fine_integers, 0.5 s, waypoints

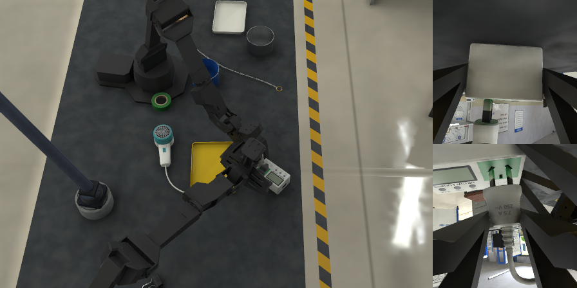R 451 162 86, 40 73 -56, -86 51 4, 23. L 445 184 28, 68 -42 -60, 52 85 0, 55. Camera 516 -652 1454, -12 53 -84, 98 18 -3
45089,16225,8622,-10824,19515,6312,2315,44496,18356,2819,6017,21500,-3027,5469

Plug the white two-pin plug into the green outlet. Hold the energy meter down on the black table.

44993,16142,8315,-10921,19600,6238,1300,44517,18345,2820,6035,21503,-3031,4466
